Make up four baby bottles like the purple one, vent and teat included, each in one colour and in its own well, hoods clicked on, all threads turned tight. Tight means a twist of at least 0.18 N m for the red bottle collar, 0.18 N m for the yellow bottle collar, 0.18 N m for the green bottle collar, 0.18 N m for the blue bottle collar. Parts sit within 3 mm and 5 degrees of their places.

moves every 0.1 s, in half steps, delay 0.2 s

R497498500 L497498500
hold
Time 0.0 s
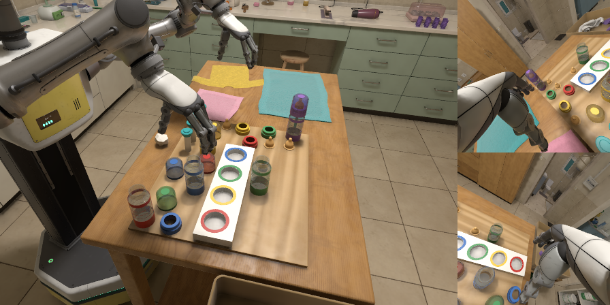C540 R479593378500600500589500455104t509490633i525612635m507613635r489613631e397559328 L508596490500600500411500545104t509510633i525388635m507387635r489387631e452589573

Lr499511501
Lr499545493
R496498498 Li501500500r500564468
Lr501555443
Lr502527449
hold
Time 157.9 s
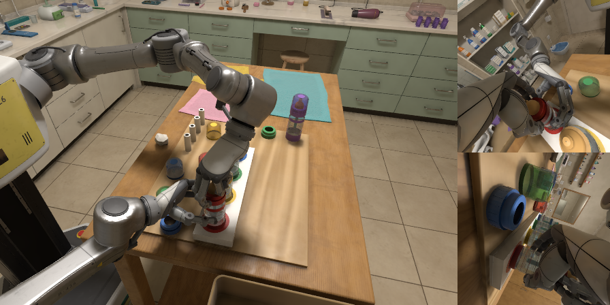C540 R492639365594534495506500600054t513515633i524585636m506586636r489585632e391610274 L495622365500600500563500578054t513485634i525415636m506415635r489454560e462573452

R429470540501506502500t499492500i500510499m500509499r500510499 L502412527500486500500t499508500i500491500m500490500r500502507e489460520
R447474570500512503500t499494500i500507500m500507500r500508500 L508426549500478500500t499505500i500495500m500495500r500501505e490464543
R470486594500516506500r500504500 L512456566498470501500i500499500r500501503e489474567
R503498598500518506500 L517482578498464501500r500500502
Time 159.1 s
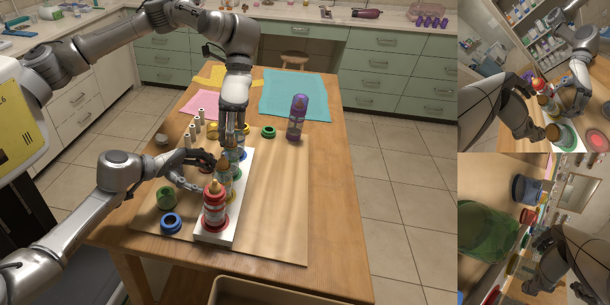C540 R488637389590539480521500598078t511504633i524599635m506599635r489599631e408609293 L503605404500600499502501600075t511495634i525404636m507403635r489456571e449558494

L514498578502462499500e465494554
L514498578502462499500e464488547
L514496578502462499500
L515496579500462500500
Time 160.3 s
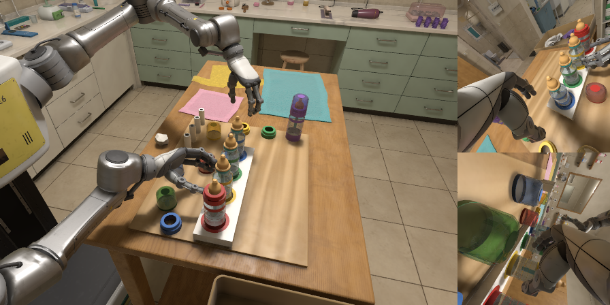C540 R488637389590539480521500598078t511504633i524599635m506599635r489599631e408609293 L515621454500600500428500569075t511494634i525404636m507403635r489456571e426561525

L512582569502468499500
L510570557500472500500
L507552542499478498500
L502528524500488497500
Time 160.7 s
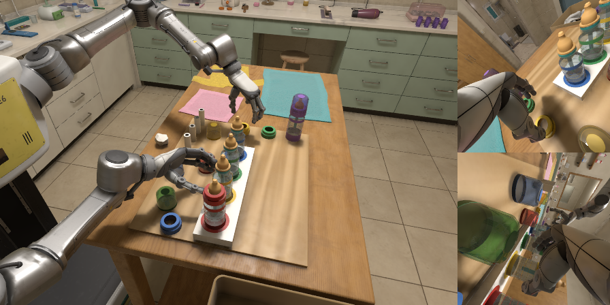C540 R488637389590539480521500598078t511504633i524599635m506599635r489599631e408609293 L518639469499600500412500548075t511494634i525404636m507403635r489456571e424565528

L499508508502496499500
hold
L497496497
hold
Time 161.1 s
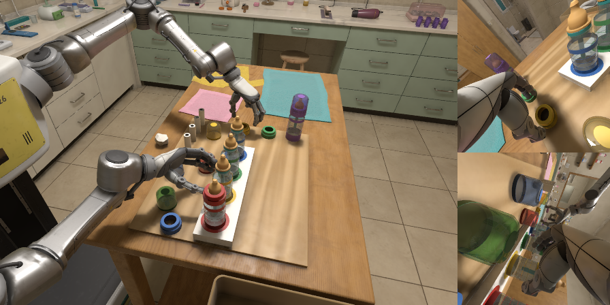C540 R488637389590539480521500598078t511504633i524599635m506599635r489599631e408609293 L518642472500600500411500545075t511494634i525404636m507403635r489456571e423566529

hold
L497496497
R497498497 L496496495
L496496495
hold
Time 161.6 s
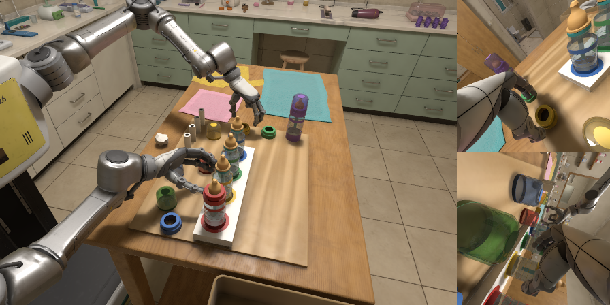C540 R488637389590539480521500598078t511504633i524599635m506599635r489599631e408609292 L518642471500600500411500545075t511494634i525404636m507403635r489456571e423566529

R496496498
hold
R503500497t501505501i500496500m500497500r500497500 L497502500t501496500i500502500m500503500
R519508494t501507501i500494500m500495500r500495500 L496518501t501494500i500504500m500505500
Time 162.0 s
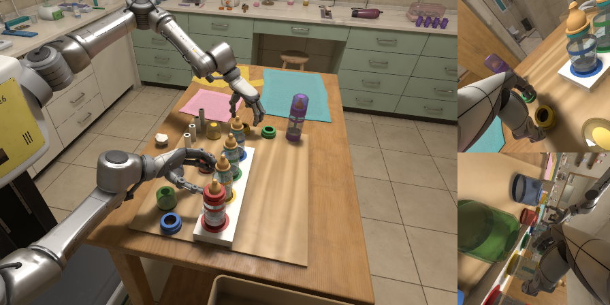C540 R488637388590539480521500598078t511504633i524599635m506599635r489599631e407609292 L518642471500600500411500545075t511494634i525404636m507403635r489456571e423566529

R533512493500502500500r500495500 L493532501i500504500
R538514491t501504500i500494500m500495500r500495500 L494538500t501495500i500504500m500505500
R532512491t500503500i500494500m500495500r500495500e505504509 L496534501t501495500i500504500m500505500
R522508492t500503500m500495500r500495500 L496524501i500504500m500505500
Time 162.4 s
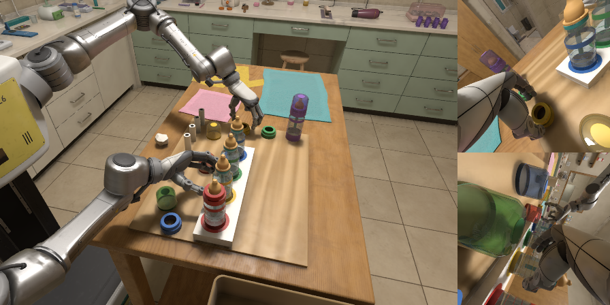C540 R494640387590539479522500597066t512511634i524592635m506593635r489593631e408611294 L518648471500600500411500545065t512489634i525408636m507408635r489456571e424568529

R512504495t501503500i500495500m500495500r500495500 L496514498t501496500i500504500m500505500
R504502499t501503500i500495500m500495500r500495500 Lt501496501i500505500m500505501
Rt501503500i500495500m500495500r500495500 Li500505500m500505501
Rt501504500i500495500m500495500r500495500 L497498500500498500500t501496500i500505500m500505500
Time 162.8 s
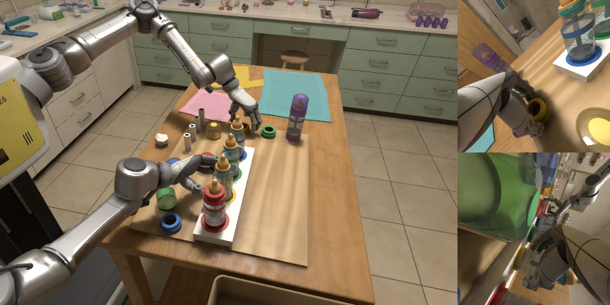C540 R498642386590539479522500597056t513514634i524585635m506587636r489587631e409611295 L518652472500600500411500545054t513484634i525413636m507414635r489456571e425570529

Rt501504500i500496500m500495500r500495500 Lt501496500i500505500m500506500
Rt501504500i501500500m500495500r500495500 Lt500500499i500501500m500501500
R497498497t500502500i500499500m500499500r500495500 Lt500492499i500503500m500504499
Rt501511498i500495499m500498499r500499500 Lt501482497i499507499m500507497r500500497
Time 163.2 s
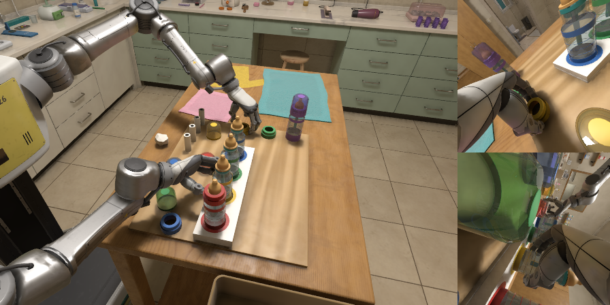C540 R498642386590539480522500597050t513516634i525582635m506582636r489582631e409611295 L518652472500600500410500544049t513483634i525417636m507418636r489456571e425570529

Rt501520496i499490498m500496498r500498499 L496488495t502475495i499511498m500511496
Rt502524495i499488498m500494498r500497499 L495462485500496500500t502477495r500500497
Rt501523496i499488498m500493498 L492436472500492500500t502476495i499512498m500512497r500500497
Rt501523496i499487498m500492499 L486416454502484499500t502477495r500500497e504474489
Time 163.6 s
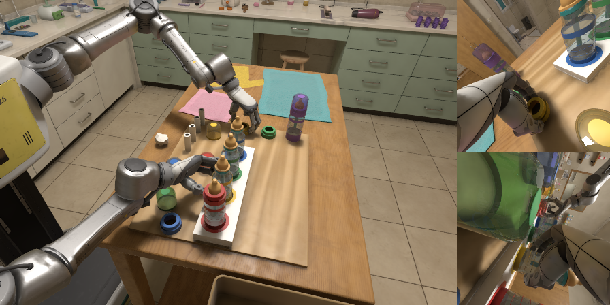C540 R498642386590539479522500597047t513518634i525581635m506582635r489582631e408611295 L517649471500600500410500543046t514480634i526418636m507419635r489456568e425569529

Rt501523496 L485408439500480500500t502477495r500500497
Rt501523496 L484404432500478500500t502477495m499512497r500499497
Rt501523495m500492498 L484404432500478500500t502477495r500499497
Rt501523495 L484404435500478500500t502477495r500499497
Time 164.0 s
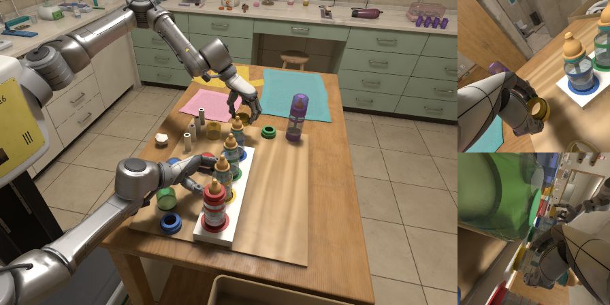C540 R498642386590539479522500597047t513518634i525581635m506582636r489582631e408611295 L515630459500600500405500531046t514480634i526418636m507419635r489456564e425564527

Rt501523495 L484406435500478500500t502477495
Rt501523495 L483408431501476502500t502477495r500499498e532464454
Rt501523495 L482416423501474502500t502477495e538462443
Rt501523495 L480438412500470500500t501477495r500499499e546466431
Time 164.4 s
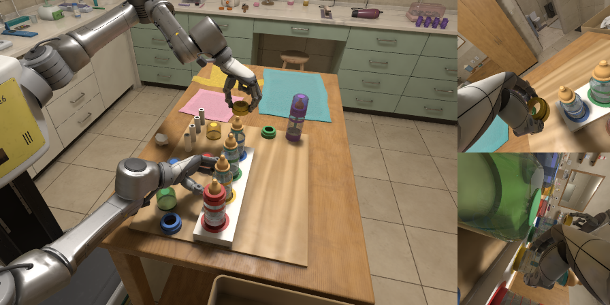C540 R498642386590539479522500597047t513518634i525581635m506582636r489582631e409611295 L512611445500600499401500514046t514480634i526418636m506419635r489455561e430557520

Rt501523495 L476466402500466500500t501477495r500499499e555468413
Rt501523495 L474486393503464500500t501477495
Rt501523495 L474494387502462499500t501477495
Rt501523496 L476498386500462500500t501477495
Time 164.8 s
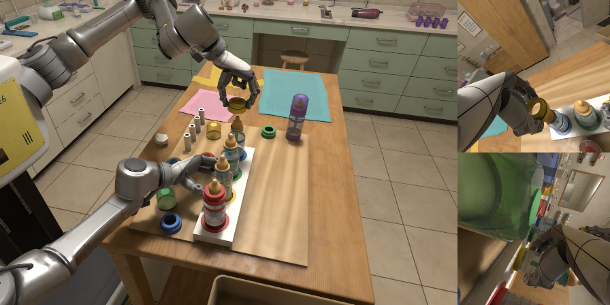C540 R498642386590539479522500597047t513518634i525581635m506582636r489582631e409611295 L507602425500600500401500489046t514480634i526418636m506419635r489454560e440550503

Rt501523496 L474498387500462500500t501477495e545478372
Rt501523495 L472498387500462500500t501477495e536478364
Rt501524495 L474504393500462500500t501477495e527488366
Rt501524495 L477518406500466500500t501477495e522502378
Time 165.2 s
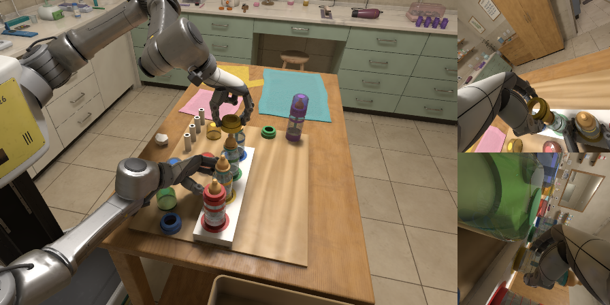C540 R498642386590539479522500597047t513518634i525581635m506581635r489582631e409611295 L502602398500600500409500458046t514480634i526418636m506419635r489454560e450545477

Rt501523495 L483534431500476500500t501477495i499512498
Rt501523495 L490548464500488500500t501477495
Rt501523495 L497548490t501477495
Rt500523496 L498526501t501477495
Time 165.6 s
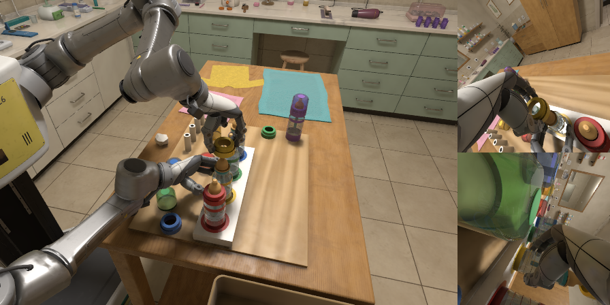C540 R498642386590539480522500597047t513518634i525581635m506582635r489582631e409611295 L499611386500600500417500444046t513480634i526418636m506419635r489454560e453547458

Rt500523496 Lt501477495
Rt500523495 L496498501t501477495
Rt500524495 Lt501477495
Rt500523495 Lt501477495
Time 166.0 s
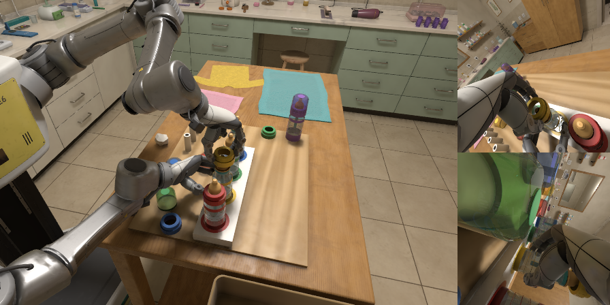C540 R498642386590539479522500597047t513518634i525581635m506581635r489582631e409611295 L499613386500600500417500445046t513480634i526418636m506419635r489454560e454549458

Rt500523495 Lt501477495
Rt500523495 L498498501t501477495
Rt500523495 Lt501477495
Rt500523495 Lt501477495
Rt500523495 Lt501477495
Rt500523495 Lt501477495
Rt500523495 L497500500t501477495
Rt500523495 L496504498t501477495
Rt500523495 L492512497t500477495m500511497
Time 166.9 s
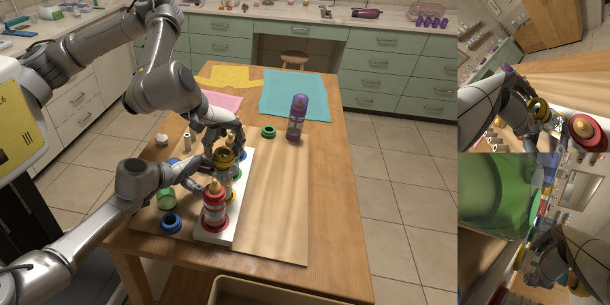C540 R498642386590539480522500597047t513518634i525581635m506582635r489582631e409611295 L499613386500600500417500445046t513480634i526418636m506419635r489454560e454549458

Rt500523495 L493518498t500477495
Rt500523495 L496522498t500477495
Rt500523495 L499522498t500477495
Rt500523495 L497520500t500477495
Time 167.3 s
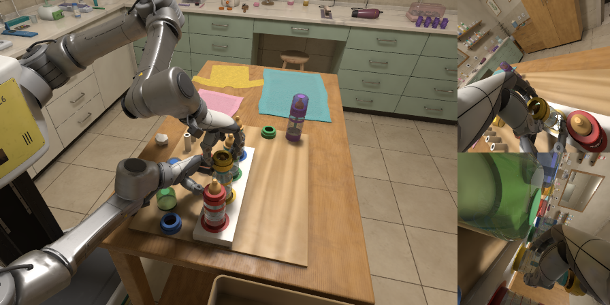C540 R498642386590539480522500597047t513518634i525581635m506581635r489582631e409611295 L499617386500600500417500445046t513480634i526418636m507419635r489454560e455551457

Rt500523495 L497516500t500477495
Rt500523495 L497512500t500477495
Rt500523495 L497508500t500477495
Rt499523495 L497504500t500477495
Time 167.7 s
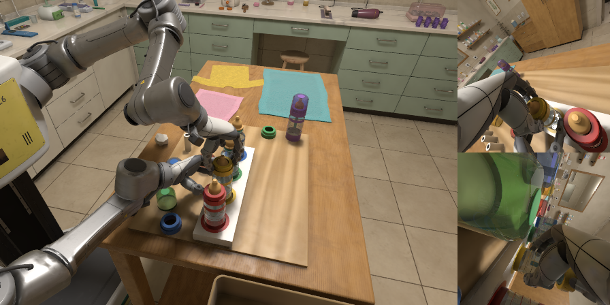C540 R498642386590539480522500597047t513518634i525581635m506581635r489582631e409611295 L499621386500600500417500445046t513480634i526418636m507419635r489454560e456553457

Rt499523495 Lt500477495
Rt499523495 Lt500477495
Rt499523495 Lt500477495
Rt499523495 Lt500477495
Rt499523495 L497498500500502500500t500478496m500511498
Rt499523495 L497500500500536500500t500479496m500510498e498498528
Rt499523495 L498500501500578500500t500480496i498511498
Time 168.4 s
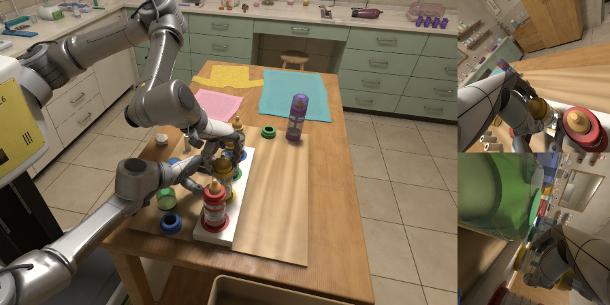C540 R498642386590539479522500597047t513518634i525581635m506581635r489582631e409611295 L499622386500600500417500445046t513481634i526418635m507419635r489454560e456553457

Rt499523496 L498500504498600501500t500481496m500509498
Rt499523496 L498500504498606501500t500481496i499510498e491524600
Rt499523495 L498500501498608501500t500481497
Rt499524495 L497500500498608501500t500482497e486522578
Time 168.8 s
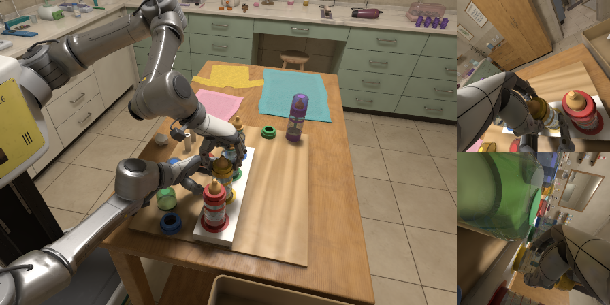C540 R498642386590539479522500597047t513518634i525581635m506581635r489582631e409611295 L499622386500600501400500507046t513481634i525418635m507419635r489454560e455555475

Rt499523495 L498500501497606500500t500482497
Rt499523495 L498500501497602500500t500482496
Rt499523495 L500500500498596501500t500482496
Rt499523495 L500500500498590501500t500482497i499509499
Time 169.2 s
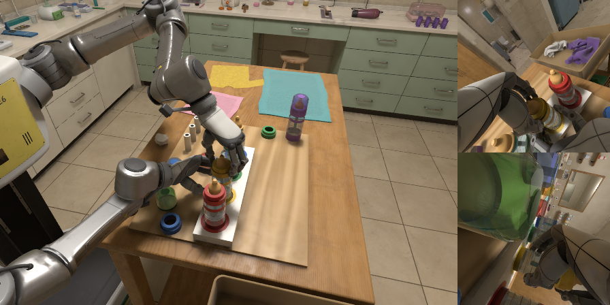C540 R498642386590539479522500597047t513518634i525581635m506581635r489582631e409611295 L499622386500600501427499569047t513481634i526418635m507419635r489454560e452559488

Rt499523495 L500500500498590501500t500482497
Rt499523495 L499500498500596500500t500482497
Rt499523496 L497500497500602500500t499483497
Rt499523496 L497500497500606503500t499483497m500509498
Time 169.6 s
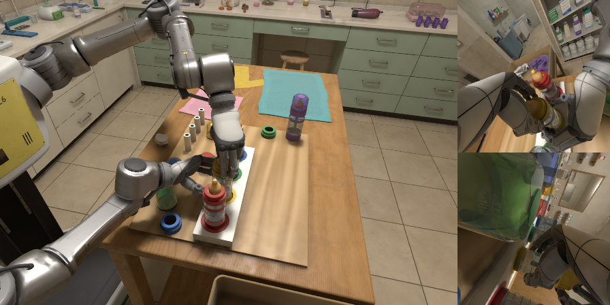C540 R498642386590539479522500597047t513518634i525581635m506582636r489582631e409611295 L500622386501600501496500600047t513480634i526417635m507418636r489454560e455566486

Rt499523496 L496500498500608503500t499483497
Rt499523495 L496500498501608502500t499483497e526532377
Rt498523495 L496500498503608500500t499483497
Rt498523495 L496500498503608500500t500483497
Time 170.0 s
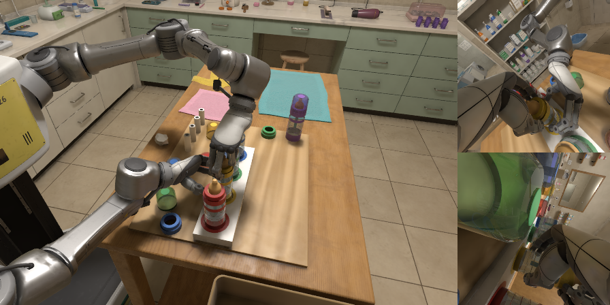C540 R498642386590539479522500597047t513518634i525581635m506582636r489582631e409611295 L500622386501600499567500574047t513480634i526417635m507418636r489454560e462576467

Rt498523495 L496500498503598500500t500483497
Rt498523495 L494498500503560500500t500483497e496500409
Rt498523495 L496498501503522500500t500483497
Rt498523496 Lt500483497
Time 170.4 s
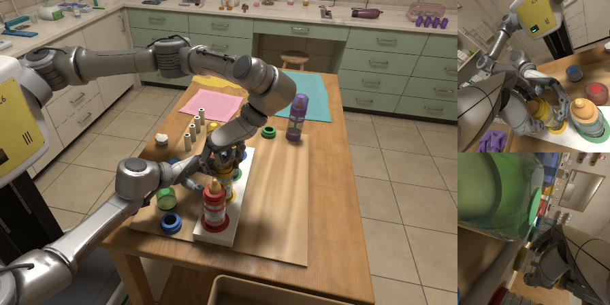C540 R498642386590539479522500597047t513518634i525581635m506582636r489582631e409611295 L500622385500600499598500521047t513481634i526417635m507418636r489454560e462577445

Rt498523496 Lt500483497
Rt498523495 Lt500488498i499507499m500506499
Rt498523495 L497498500502498499500t500496500i500502500m500502500
Rt498523495 Lt500501500i500499500m500499500
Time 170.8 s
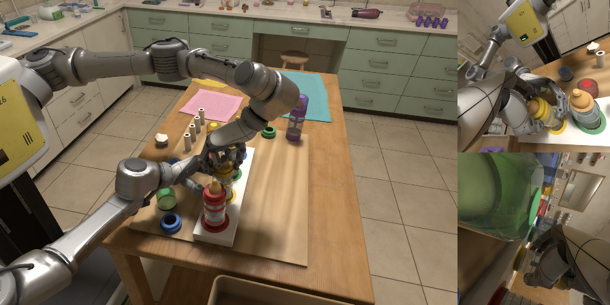C540 R498642386590539479522500597047t513518634i525581635m506582636r489582631e409611295 L500622385500600499598500517047t513481634i526417635m507418636r489454560e462577444

Rt498523495 L496500501
Rt498523495 L496500501t500501500i500499500m500499500
Rt498523495 L496500501500498500500t500501500i500499500
Rt498523495 Lt499503500i500497500m500497500
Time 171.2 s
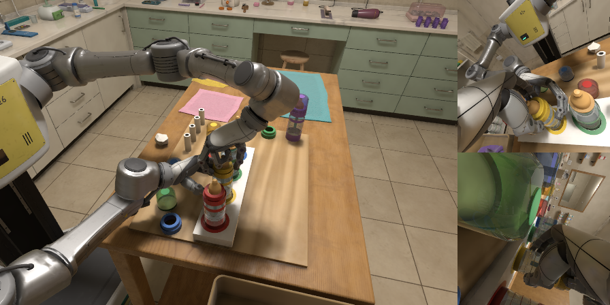C540 R498642386590539479522500597047t513518634i525581635m506582636r489582631e409611295 L500622385500600500598500518050t513482634i526416636m507416636r489454560e462577444

Rt498523495 L497498500t499504500i500496500m500495500r500501504
Rt498523495 L497498500500490500500m500495499r500503507
Rt498523495 L497498500500450500500i500499500m500498499r500503507
Rt498523495 L497498503499412498500r500502507e505494598
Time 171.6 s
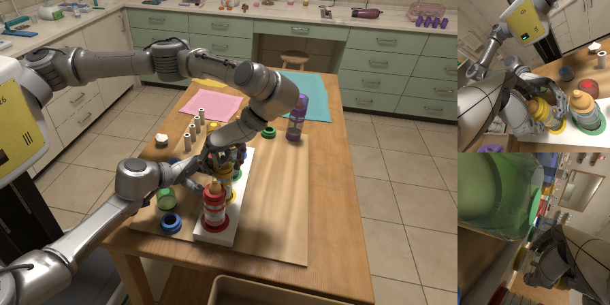C540 R498642386590539479522500597047t513518634i525581635m506582636r489582631e409611295 L500622385500600500598500520057t513485634i526412636m507413636r489454562e462577445

Rt498523495 L497496505499394498500
Rt498523495 L495496504497390500500r500500503
Rt498523495 L496496501497388500500e477476617
Rt498523495 L496498501497390500500t500499500r500500501
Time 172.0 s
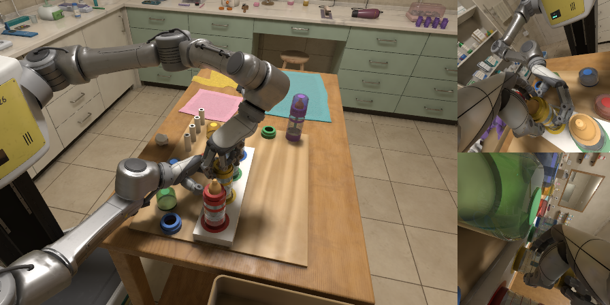C540 R498642386590539479522500597047t513518634i525581635m506582636r489582631e409611295 L500622386501600501568499574059t512486634i526412636m507411635r489457570e461575469

Rt498523495 L496496501496394498500e466448580
Rt497523495 L496498501497398497500e465432551
Rt497523495 L494496500499404498500
Rt497523495 L493496498496410498500
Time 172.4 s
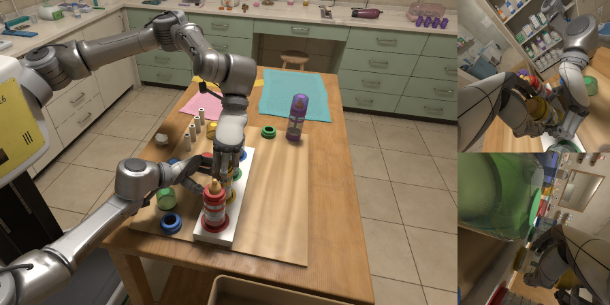C540 R498642386590539479522500597047t513518634i525581635m506582636r489582631e409611295 L500622386500600502494498600058t513486634i526412636m507412635r489457571e454563486

Rt497523495 L495498497496410498500e486460493
Rt497523495 L495498497499408498500
Rt497523495 L495496497500404497500
Rt497523495 L495498497500398497500e513484439
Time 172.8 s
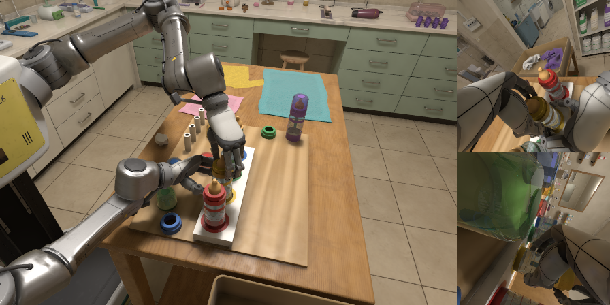C540 R498642386590539479522500597047t513518634i525581635m506581635r489582631e409611295 L499622386499600500433499574058t513486634i526412636m507412635r489457571e451554486

Rt497523495 L496498498500392497500
Rt497523495 L497496497502390499500e513478399
Rt497523495 L497496497502390499500
Rt497523495 L497496497503390497500e507486383
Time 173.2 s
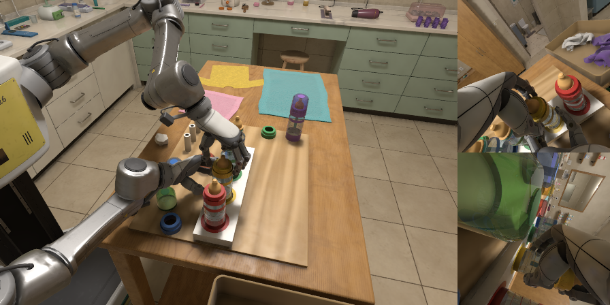C540 R498642386590539479522500597047t513518634i525581635m506581635r489582631e409611295 L499622386499600499400499507058t513486634i526412636m507412635r489457571e453550471

Rt497523495 L497498497504390499500
Rt497523495 L496498498503388500500
Rt497523495 L495498497503396500500e493502390
Rt497523495 L496496498503424500500e484490411
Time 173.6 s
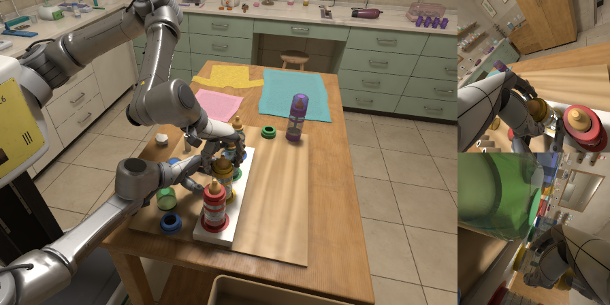C540 R498642386590539480522500597047t513518634i525581635m506582635r489582631e409611295 L499622386500600499434499425058t513486634i526412636m507412635r489457571e454549449

Rt497523495 L499494498503452500500e484488435
Rt497523495 L498494501503476500500
Rt497523495 L498496501
Rt497523495
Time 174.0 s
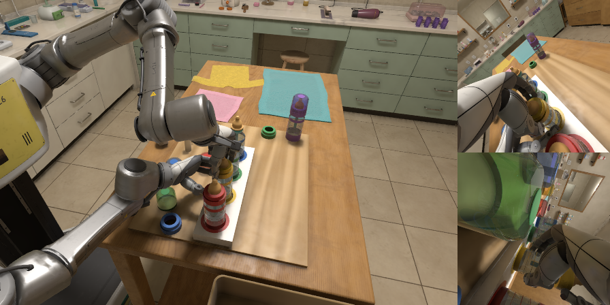C540 R498642386590539480522500597047t513518634i525581635m506582635r489582631e409611295 L499622385500600500468500405058t513486634i526412636m507412635r489457571e451546437

Rt497523495
Rt497523495 Lt500498500i500502500m500502500
Rt497523495 L497498500500502500500t501495500i500505500m500505500e496498493
Rt497523495 Le494494490
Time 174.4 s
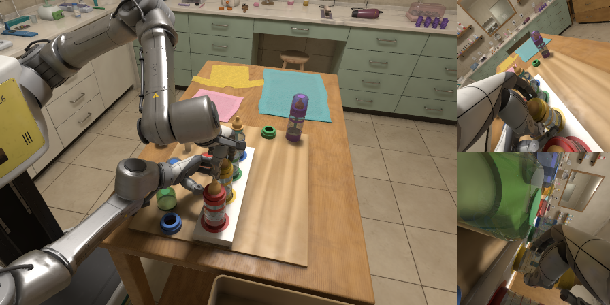C540 R498642386590539480522500597047t513518634i525581635m506582635r489582631e409611295 L499622385500600500469500405058t513486634i526412636m507412635r489457571e451546436

Rt496523495 L497498500499502498500t501496500i500505500m500505500e492492488
Rt496523495 L498498501499512498500t500501500i500506500m500505500e495492497
Rt496523495 L498496501500546500500t500501500i500501500m499500500
Rt496523495 L498498501500582500500t500493499i499503499m500502499r500500499
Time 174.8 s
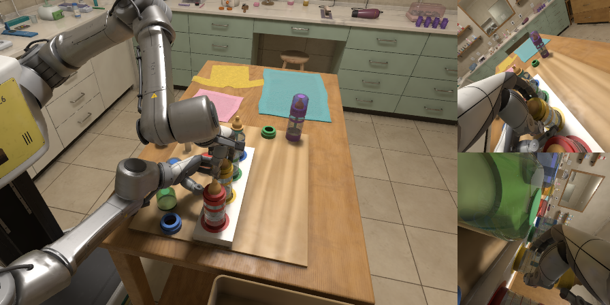C540 R498642386590539480522500597047t513518634i525581635m506582635r489582631e409611295 L499622385500600500465500406050t513483634i526417636m507417635r489457571e449543436

Rt496523495 L497498503500598500500t501484498i499504499m500504499r500500497
Rt496523495 L496498501500602500500t502480497i499507499m500507498
Rt496523495 L497498500500602500500t501482497r500500497
Rt496523495r501496499 L498498501497600500500t501482497i499509499m499509498r500500497
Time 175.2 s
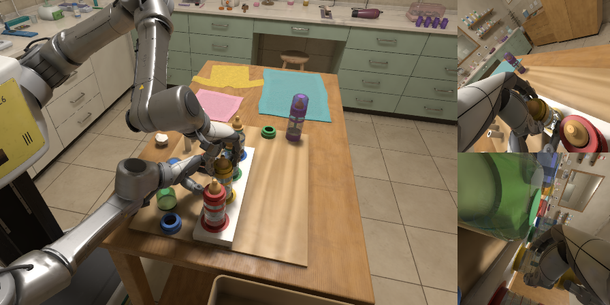C540 R498642386590539479522500597047t513518634i525581635m506582635r489582631e409611295 L499622385500600501415500448048t513482634i526418635m507418635r489457569e450541452

Rt496523495 L498498501497600500500t501482497r500500497e501522602
Rt496523495 L497498503497602500500t501483497m500509498r500500497
Rt496523495r500497500 L496498501498602501500t501482497r500499497
Rt496523495 L498498501498600501500t501482497r500499497e495522565
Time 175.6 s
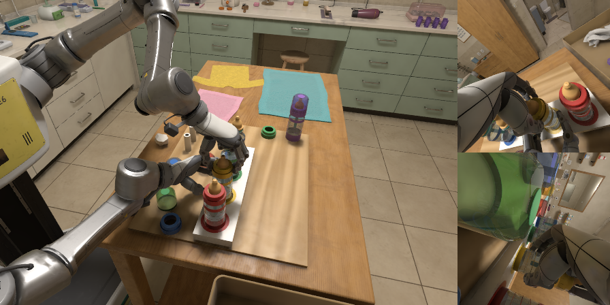C540 R498642386590539479522500597047t513518634i525581635m506582635r490582631e409611295 L499622385500600501402500520047t513481634i526418636m506418635r489457565e450544473

Rt496523495 L500498500497594500500t501482497r500499497
Rt496523495r500496499 L500498500497586500500t501482497r500499498
Rt496523495 L500498500498580501500t501482497
Rt496523495 L499498498500578500500t501482497r500498499e521552506
